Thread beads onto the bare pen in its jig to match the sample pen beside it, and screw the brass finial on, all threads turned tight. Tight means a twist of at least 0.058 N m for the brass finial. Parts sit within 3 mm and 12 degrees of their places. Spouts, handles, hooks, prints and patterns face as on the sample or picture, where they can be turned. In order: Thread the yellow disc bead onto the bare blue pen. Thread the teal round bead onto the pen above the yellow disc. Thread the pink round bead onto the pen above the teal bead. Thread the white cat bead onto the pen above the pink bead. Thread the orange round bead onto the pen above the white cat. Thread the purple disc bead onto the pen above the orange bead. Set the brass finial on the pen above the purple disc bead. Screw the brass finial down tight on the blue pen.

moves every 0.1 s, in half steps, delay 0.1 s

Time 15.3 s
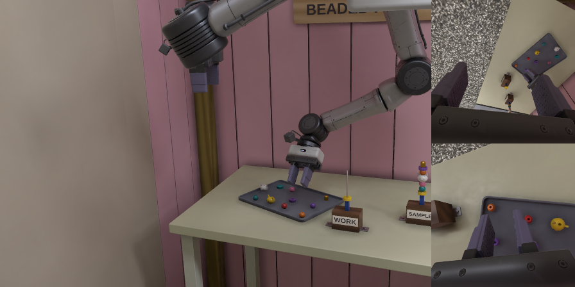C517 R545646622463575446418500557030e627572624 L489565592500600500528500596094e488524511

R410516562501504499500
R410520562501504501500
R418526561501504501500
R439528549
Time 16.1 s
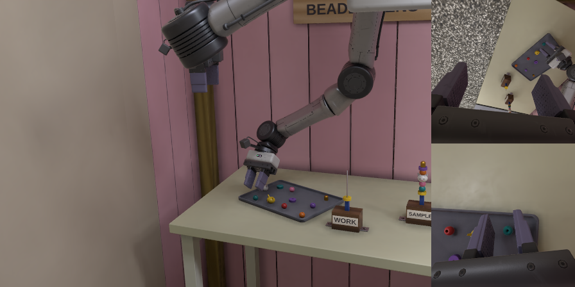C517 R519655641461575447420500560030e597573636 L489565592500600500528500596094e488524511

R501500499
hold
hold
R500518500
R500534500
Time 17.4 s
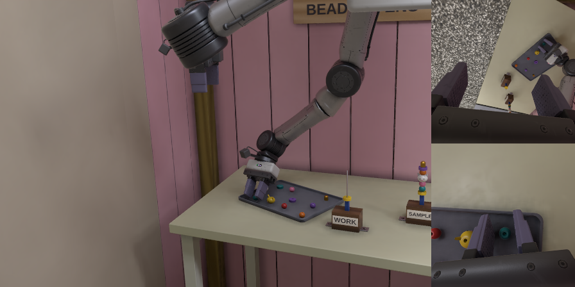C517 R518663641460575447420500560030e590572638 L489565592500600500528500596094e488524511

hold
hold
R500500500501500499495
hold
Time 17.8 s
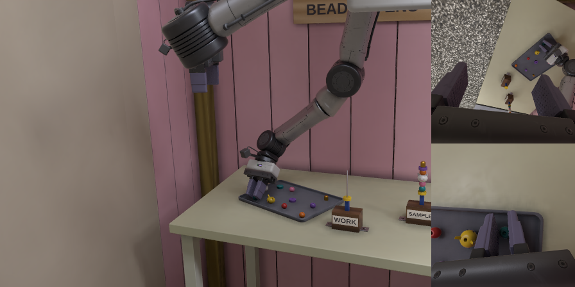C517 R519663641460575447420500560016e590572638 L489565592500600500528500596094e488524511

R500496500500500500500
R500482500
R501464499
R512446489
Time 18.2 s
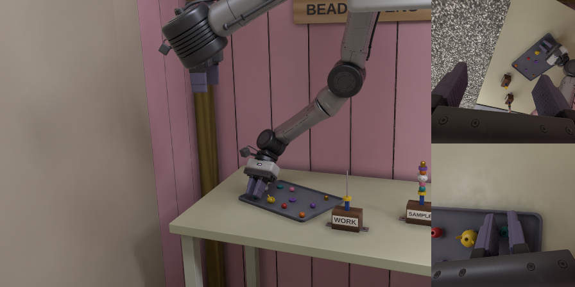C517 R519660641461576448420500560016e594573637 L489565592500600500528500596094e488524511

R526436478
R548440460
R562448447
R571454438
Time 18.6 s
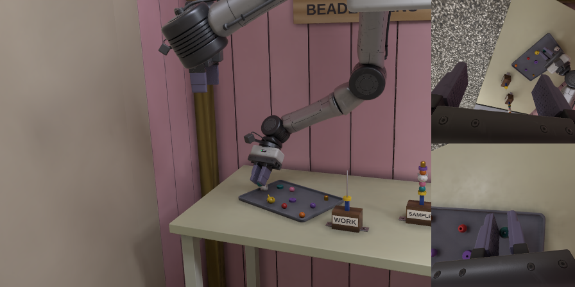C517 R524649637461576448420500560016e608574633 L489565592500600500528500596094e488524511

R573454437
R571454438
R571456438
R571456438
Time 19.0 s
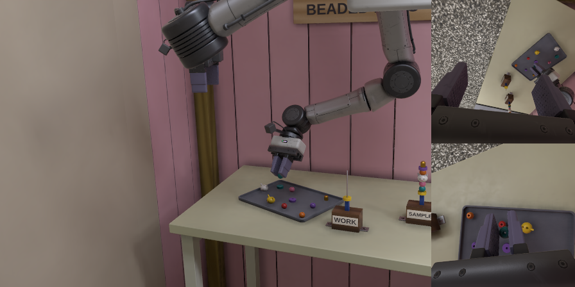C517 R541637623461576448420500560016e632570620 L489565592500600500528500596094e488524511

R574454439
R571454438
R571456438
R571456438
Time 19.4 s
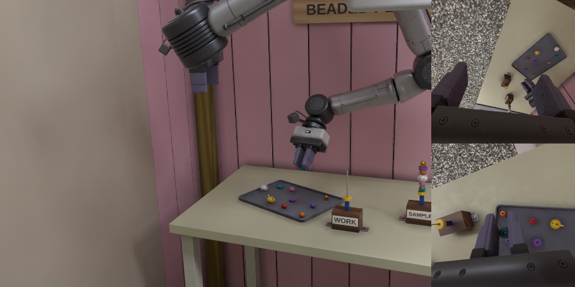C517 R554629611461576448420500560016e645565613 L489565592500600500528500596094e488524511

R574460439
R575470437
R573480440
R558490451
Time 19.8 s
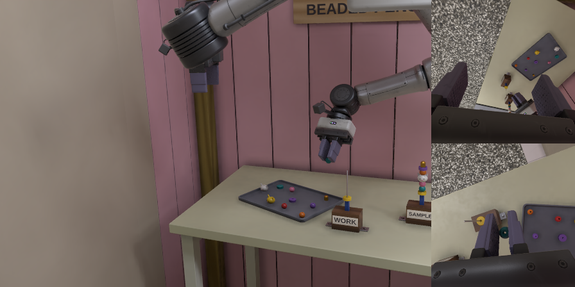C517 R572620597461576448420500560016e664550601 L489565592500600500528500596094e488524511

R539498466
R519502482
hold
hold
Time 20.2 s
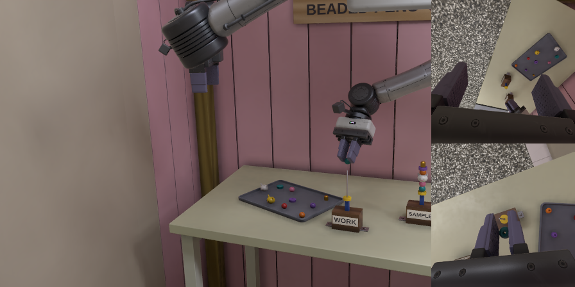C517 R579619590461576448420500560016e667546598 L489565592500600500528500596094e488524511

hold
R496502490
R492504480
R491506473
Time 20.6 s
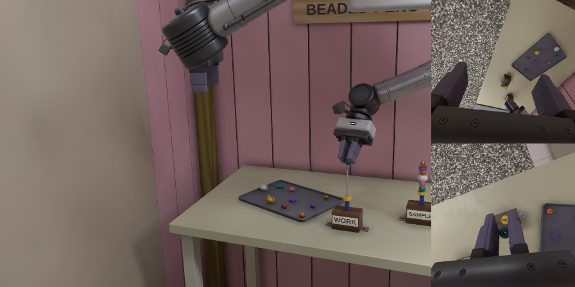C517 R578620588461576448420500560016e667546596 L489565592500600500528500596094e488524511

R492506477
R495506486
R497506494
R500506500
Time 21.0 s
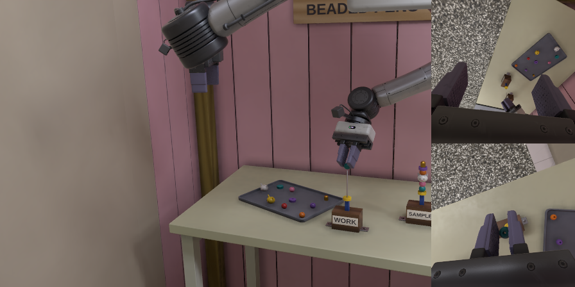C517 R577621585461576448420500560016e665546594 L489565592500600500528500596094e488524511

R501506501
R500512500
R500522500
R500542500
